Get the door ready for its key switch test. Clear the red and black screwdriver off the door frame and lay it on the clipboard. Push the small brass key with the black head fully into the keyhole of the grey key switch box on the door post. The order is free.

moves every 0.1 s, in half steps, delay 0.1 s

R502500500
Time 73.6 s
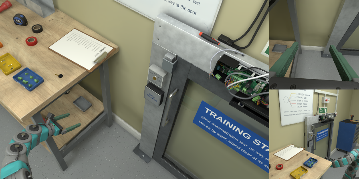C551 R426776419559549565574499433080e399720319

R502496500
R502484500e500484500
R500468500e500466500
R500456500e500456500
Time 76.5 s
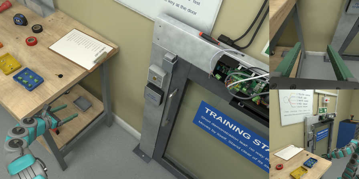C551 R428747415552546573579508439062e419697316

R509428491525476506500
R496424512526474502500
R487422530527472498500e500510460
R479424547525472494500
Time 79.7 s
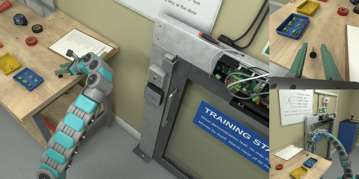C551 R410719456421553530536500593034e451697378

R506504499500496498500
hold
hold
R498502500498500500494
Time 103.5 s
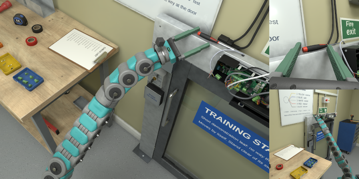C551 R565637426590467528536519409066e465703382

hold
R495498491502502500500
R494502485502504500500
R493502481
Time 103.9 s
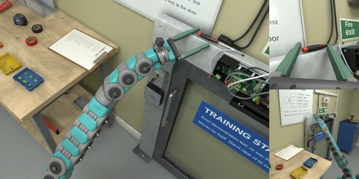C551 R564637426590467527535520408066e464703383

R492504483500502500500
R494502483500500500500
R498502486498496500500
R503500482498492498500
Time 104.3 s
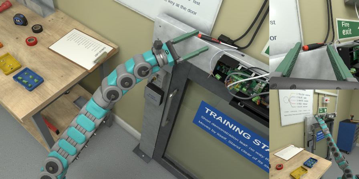C551 R563638423591467526534520408066e462704383

R505500483496490497500
R504498488497488495500
R504496488499488496500e511484441
R504496488496490497500
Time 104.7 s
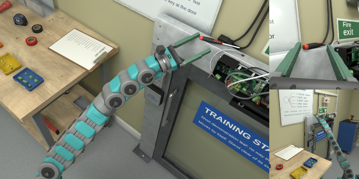C551 R565639420588465533541517410066e462702374

R502496488496492497500
R499498492498494500500
R497498495500496500500
hold
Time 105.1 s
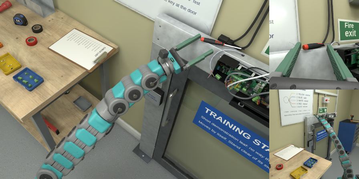C551 R566638419585465539546515412066e464699365

hold
R501498494
R505498491
R506498489
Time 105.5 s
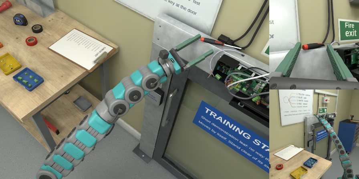C551 R566638418585465539547515413066e464699364

R505498493
R505498491
R505498493
R503498494
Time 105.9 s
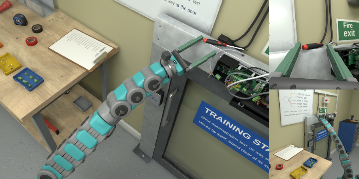C551 R568638416585465539546515413066e466698362

hold
R496498497
hold
hold
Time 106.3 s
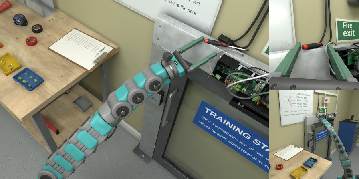C551 R568638416585465539547515413066e466698362

hold
hold
hold
R498498500
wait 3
R493496507
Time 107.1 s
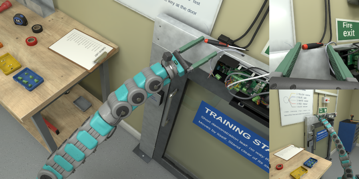C551 R568638416585465539547515413066e466698362

R487496516500500500470
R485496518
R486494514
R495494507
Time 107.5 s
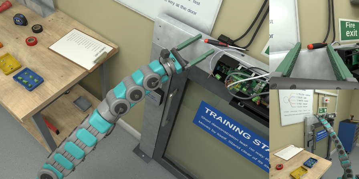C551 R566638419585465539547515413061e465698364

R504496503
R510498498
R510500498
R507500495
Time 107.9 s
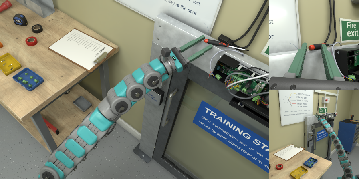C551 R568638420585465539546515413036e466698366

R503500492
R501498490
R501498490
R501498490
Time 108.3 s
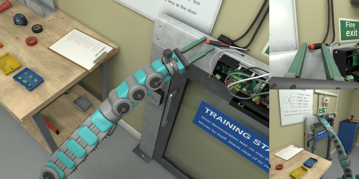C551 R569638419585465539547515413036e467698365

R502498488
R502498488
R501498490
R499498494
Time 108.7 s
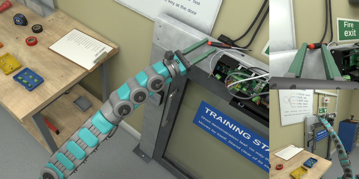C551 R570639417585465539547515413036e468698363

hold
R496496497
hold
R494496497
R484494496502498500500
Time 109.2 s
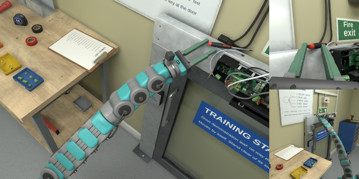C551 R570639417585465539547515413036e468698363

R476498496504498503500
R475498494511496508500
R477500492516492513489
R487502492522488515500
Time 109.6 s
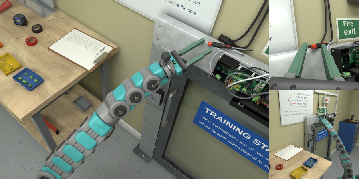C551 R566638416585466540549522415036e465697361

R493500491526486518500
R497500491527486520500
R499498492527486520500
R499496492527486520500
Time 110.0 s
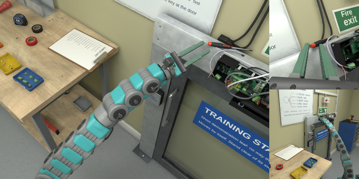C551 R565639414585470543552544427025e463696359

R499496492527486520500
R499498492527486520500
R501500492527486520500
R501498494528486518500
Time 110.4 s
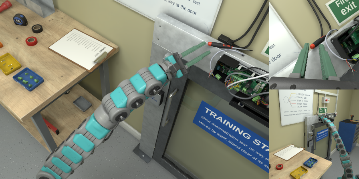C551 R565639413585474546551566444025e464695358

R501498496528486518500
R498498498527484520500
R498498500525484520500
R498496498528486518500
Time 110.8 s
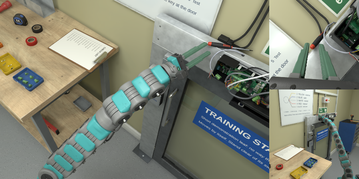C551 R566639413583477551544583465025e466696358

R496496501528486518500
R495500503527486520500
R498498502528486518500
R498498500528486518500
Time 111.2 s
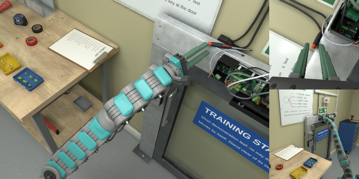C551 R566639413581478555534593488025e468697360

R498498500525486520500
R498498502525486520500
R500498500528486518500
R498496500528486518500
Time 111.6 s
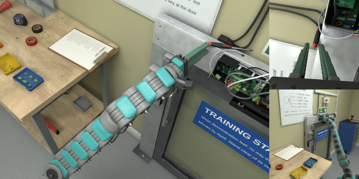C551 R566639414578478559520598510025e471698359

R496498499524486516500
R498498500516490513500
R496498499511494508500
R498500500506496503500
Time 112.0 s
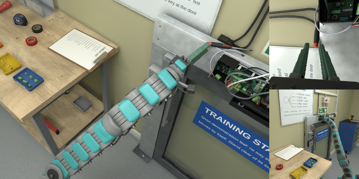C551 R566638414575478562507596526025e473698358

hold
hold
hold
R503494505
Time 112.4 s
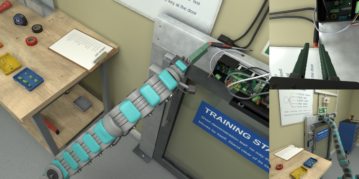C551 R566639414575477562506596528025e473698357

R508496513
R512502516
R506498511502500500500
R505494507
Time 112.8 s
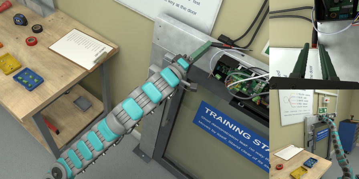C551 R568639417575478562506596528025e476700359

R503496505500500500500
R504498503
hold
hold
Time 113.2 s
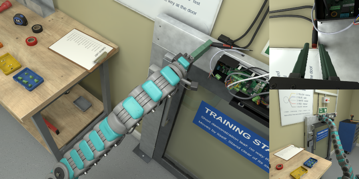C551 R568639417575478563505596528025e478700359

Re498498498
R502498502500500498493
Re493494491
hold
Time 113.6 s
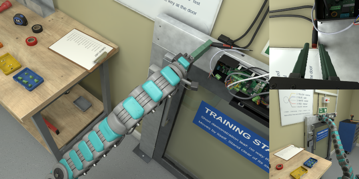C551 R568639417575478563505596527025e478699358

hold
hold
R500496502502502498493
hold
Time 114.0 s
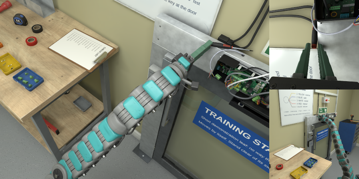C551 R569639418575478563505596528017e477698357

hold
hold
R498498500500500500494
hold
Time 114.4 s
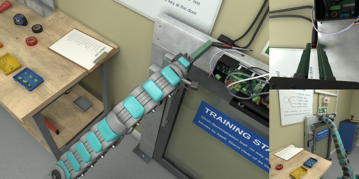C551 R569638418575477562506596528016e476697357

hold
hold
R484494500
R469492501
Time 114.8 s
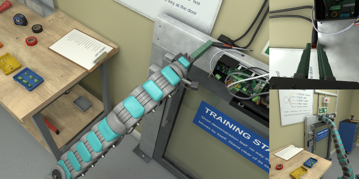C551 R569639418575477562506596528016e476698357

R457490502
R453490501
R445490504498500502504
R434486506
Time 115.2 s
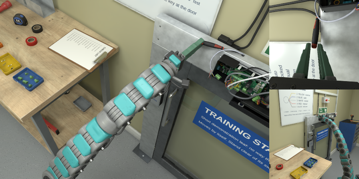C551 R560637419575477562506596528017e467691351

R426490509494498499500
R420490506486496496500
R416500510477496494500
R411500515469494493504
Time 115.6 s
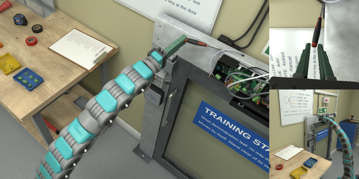C551 R544635420574479564508597522018e453685346

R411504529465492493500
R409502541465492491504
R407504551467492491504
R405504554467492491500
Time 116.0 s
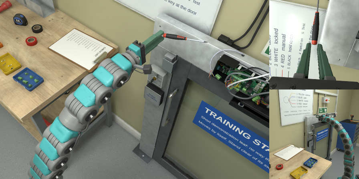C551 R524636427570491571515599498016e441680344

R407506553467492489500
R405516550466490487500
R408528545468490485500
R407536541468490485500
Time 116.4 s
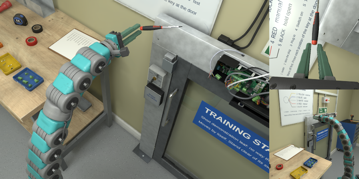C551 R503639439565503576525594475015e432679350

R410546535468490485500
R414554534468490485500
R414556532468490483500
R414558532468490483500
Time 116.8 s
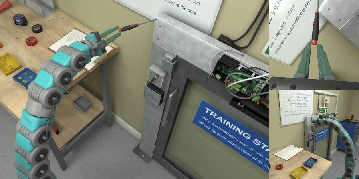C551 R483650447561513578538581456015e419678349

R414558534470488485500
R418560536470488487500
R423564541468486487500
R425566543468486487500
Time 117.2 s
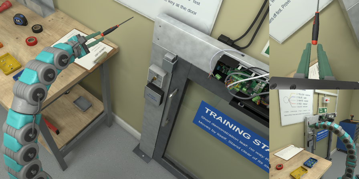C551 R465663454557524579552564444015e408679350

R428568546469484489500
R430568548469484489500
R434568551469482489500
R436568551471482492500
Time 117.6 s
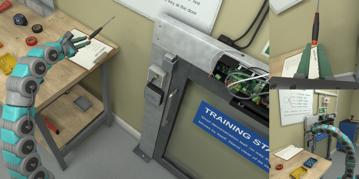C551 R448679465551537578564544437015e402682357

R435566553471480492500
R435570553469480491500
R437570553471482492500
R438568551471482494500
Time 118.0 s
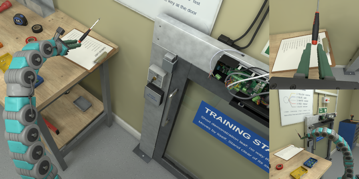C551 R434694476543552574575525439015e400685369

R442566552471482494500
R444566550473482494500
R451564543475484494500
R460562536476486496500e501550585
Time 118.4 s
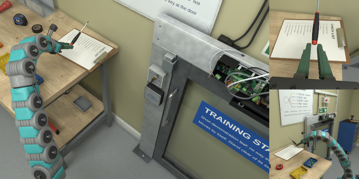C551 R420709488537565566584508446015e399693387

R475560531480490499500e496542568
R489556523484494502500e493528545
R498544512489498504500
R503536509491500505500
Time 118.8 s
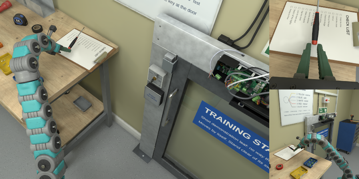C551 R415722494533574559587500451015e398701401

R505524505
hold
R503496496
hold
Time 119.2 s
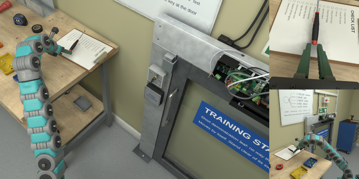C551 R415726495532576557587500451015e399703403

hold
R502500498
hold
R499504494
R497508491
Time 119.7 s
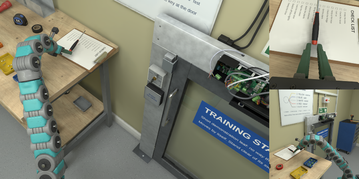C551 R415726495532576557587500451015e399703403

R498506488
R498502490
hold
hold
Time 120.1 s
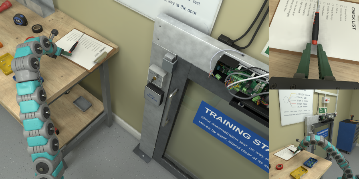C551 R415728493532576557587500451015e397700399

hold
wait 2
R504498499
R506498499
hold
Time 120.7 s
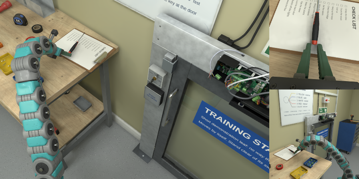C551 R415728493532576557587500451015e397700399

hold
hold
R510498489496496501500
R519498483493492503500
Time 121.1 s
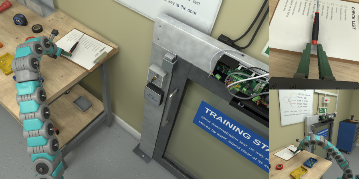C551 R415728493532576556587500451015e398700399

R523498481491490505500
R521498481491490505500
R521498481491490505500
R521496479491490505500
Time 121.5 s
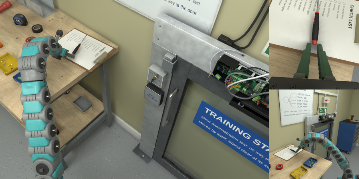C551 R420728489525581553591500458015e403698397

R521498481491490505500
R523500479490490502500
R523500479490490502500
R521500481491492505500
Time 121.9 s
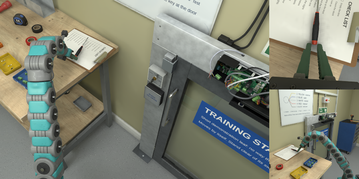C551 R424728485519585550594499465015e409697397

R519498481491492505500
R519494483493492503500
R512498490
hold
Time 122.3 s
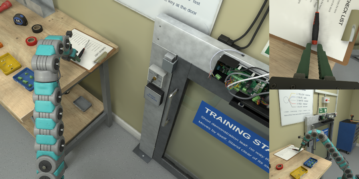C551 R428728482514588546596500470015e414698399

hold
hold
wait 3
R500502498
R500504498
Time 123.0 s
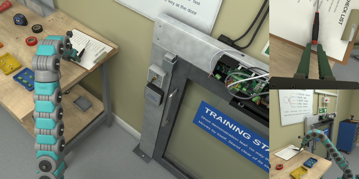C551 R428728482514588546596500470015e415698399

R500504498
R500504498
R500504498
R500502498
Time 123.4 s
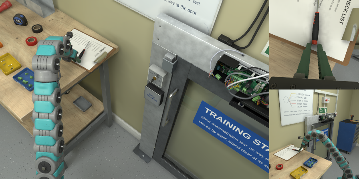C551 R428730482514588545596500470015e414697398

R502506500
R502508500
R500498498
R500498498
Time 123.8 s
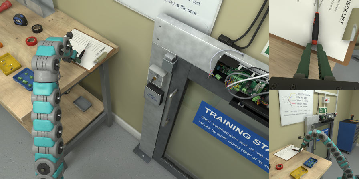C551 R428730482514587546596500470015e414696396

hold
hold
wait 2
R502498500
R502498500500500500523
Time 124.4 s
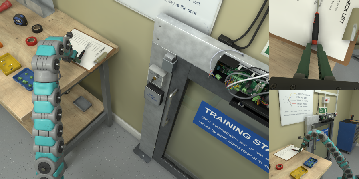C551 R428730482514588546596500470015e414697397

hold
hold
hold
hold
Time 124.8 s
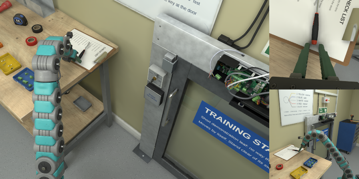C551 R428730482514588545596500470028e414697398

hold
R501496496
R496486483504500499500
R493474469510500498500
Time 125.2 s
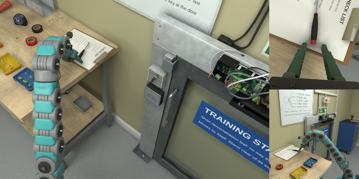C551 R428729482514588545596500470038e414697398

R488464458515500496500
R486456455519500495500
R485452451523500493500
R486448445526500492500
